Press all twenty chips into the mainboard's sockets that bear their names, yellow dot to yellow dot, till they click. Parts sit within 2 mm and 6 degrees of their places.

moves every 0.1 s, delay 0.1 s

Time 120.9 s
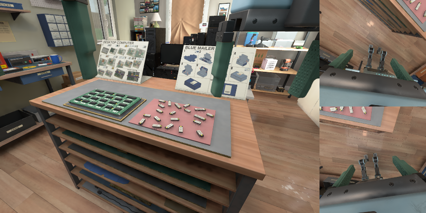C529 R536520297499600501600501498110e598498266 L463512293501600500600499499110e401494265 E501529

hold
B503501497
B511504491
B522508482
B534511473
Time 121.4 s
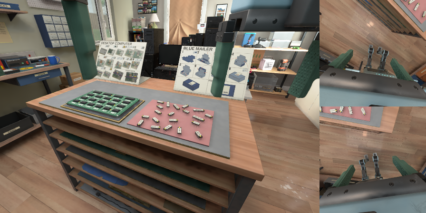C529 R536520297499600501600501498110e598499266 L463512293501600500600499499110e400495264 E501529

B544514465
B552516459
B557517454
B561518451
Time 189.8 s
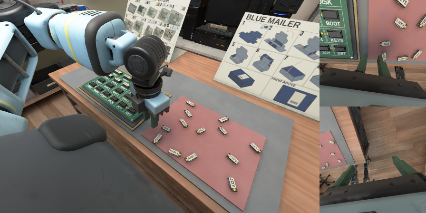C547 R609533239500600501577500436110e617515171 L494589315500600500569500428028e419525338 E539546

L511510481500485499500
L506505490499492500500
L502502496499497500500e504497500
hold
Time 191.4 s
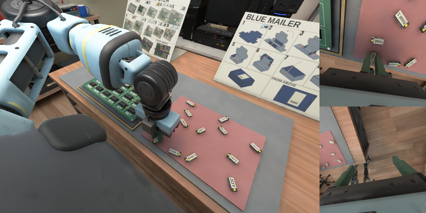C547 R609533239500600501577500436110e617515171 L498597308500600500582500443014e430526340 E539546

L500493500
L499486501500501500495
L498481505500505500500
L495480511500510500500
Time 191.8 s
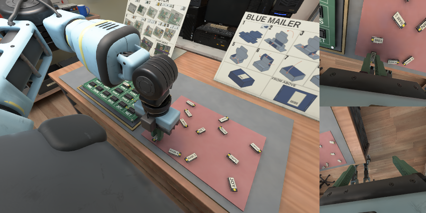C547 R609533239500600501577500436110e617515171 L498593308500600500581500441014e429525340 E539546

L491483522500518500500
L486487532500527500500e471503494
L484493539500533500500e471506493
L483497542501536500500e473509493
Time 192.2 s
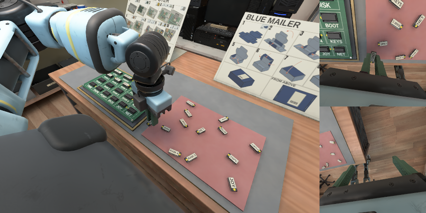C547 R609533239500600501577500436110e617515171 L493587319501600499559499419013e420525338 E539546

L482499544501538500500e477510493
L481499546501540500500
L481502546500540500500
L481504546500540500500
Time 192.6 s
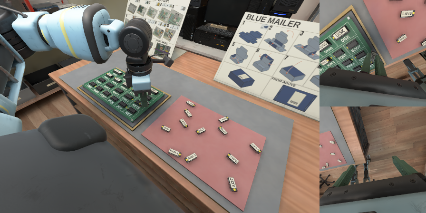C547 R609533239500600501577500436110e617515171 L485586338500600499506499400013e409529335 E539546

L481506546501540500500
L483508542501536500500e493503497
L485509536501532500500
L490508526501523500500
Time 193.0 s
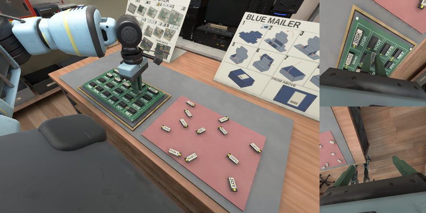C547 R609533239500600501577500436110e617515171 L477590357500600499453499412013e404532333 E539546

L494506516501514500500
L498502507501507500500
hold
R500500500 L500500500
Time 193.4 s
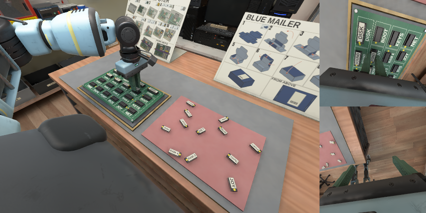C547 R609534239500600501577500436110e617515171 L474592363500600500437500422013e404533333 E539546

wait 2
L501501499
L501503499
L501505499
L500507500
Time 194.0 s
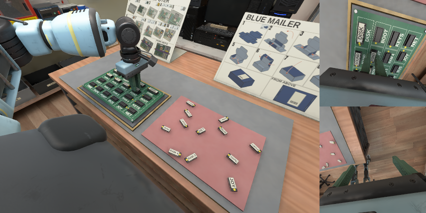C547 R609534239500600501577500436110e617515171 L475592363500600500437500422013e404533333 E539546

L500510500
L500512500
L501516500
L500517500
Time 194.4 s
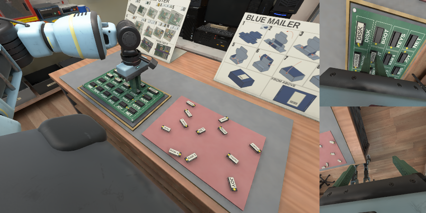C547 R609534239500600501577500436110e617515171 L475594363500600501437500422014e404534334 E539546

L500511500
L500505500
L500503500
L500502500499501500515
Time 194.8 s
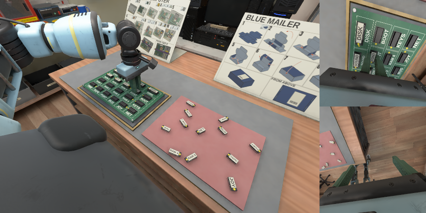C547 R609534239500600501577500436110e617515171 L475594363499600500437500422014e404534333 E539546

hold
L501501500500500500500
hold
hold
